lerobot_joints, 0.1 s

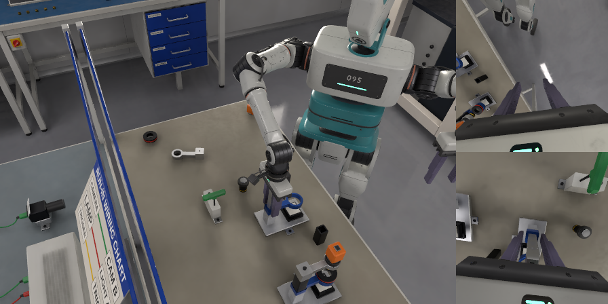R joints 110 16 -126 69 -60 71 87, 566 -138 96, 0 0 -100, -71 -70 0, 46. L joints 137 56 -115 99 -63 101 -114, 421 310 290, 0 0 -100, -44 90 0, 60. Torso joints 387. Base. Camera 1303 -6 1135, -64 -25 -73, -37 93 1
{"right_j1.pos": 109.9, "right_j2.pos": 16.4, "right_j3.pos": -126.1, "right_j4.pos": 68.8, "right_j5.pos": -59.7, "right_j6.pos": 71.0, "right_j7.pos": 86.6, "right_grip.pos": 36, "left_j1.pos": 136.7, "left_j2.pos": 55.7, "left_j3.pos": -115.0, "left_j4.pos": 99.3, "left_j5.pos": -62.9, "left_j6.pos": 100.6, "left_j7.pos": -113.5, "left_grip.pos": 47, "t1.pos": 387.2, "forward.pos": 0.0, "left.pos": 0.0, "turn_left.pos": 0.0}

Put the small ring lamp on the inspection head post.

{"right_j1.pos": 113.4, "right_j2.pos": 17.1, "right_j3.pos": -124.5, "right_j4.pos": 68.4, "right_j5.pos": -58.2, "right_j6.pos": 75.2, "right_j7.pos": 85.8, "right_grip.pos": 61, "left_j1.pos": 136.7, "left_j2.pos": 55.7, "left_j3.pos": -115.0, "left_j4.pos": 99.4, "left_j5.pos": -62.9, "left_j6.pos": 100.6, "left_j7.pos": -113.5, "left_grip.pos": 47, "t1.pos": 387.3, "forward.pos": 0.0, "left.pos": 0.0, "turn_left.pos": 0.0}
